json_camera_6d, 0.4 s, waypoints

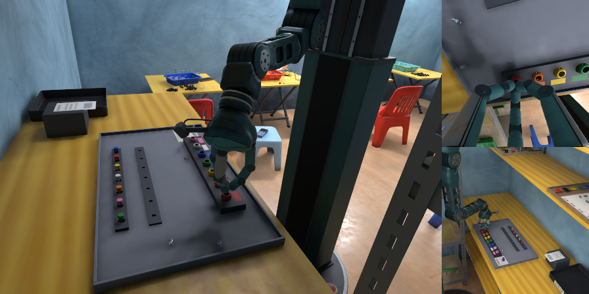R 13 74 581, -5 89 46, 38 -41 83, 4, tips 0 -10 152, 8 5 153, -9 5 152. Base. Camera 394, 5 -89 -46
{"arm": {"position": [0.013, 0.074, 0.581], "rotation": [-0.924, -0.216, 0.317, 0.380, -0.406, 0.831], "gripper": 0.004, "thumb": [0.000, -0.010, 0.152], "index": [0.008, 0.005, 0.153], "middle": [-0.009, 0.005, 0.152]}, "base": [0.000, 0.000, 0.000]}

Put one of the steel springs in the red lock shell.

{"arm": {"position": [0.013, 0.074, 0.583], "rotation": [-0.924, -0.215, 0.317, 0.380, -0.409, 0.829], "gripper": 0.000, "thumb": [0.000, -0.007, 0.150], "index": [0.004, 0.002, 0.150], "middle": [-0.004, 0.002, 0.150]}, "base": [0.000, 0.000, 0.000]}
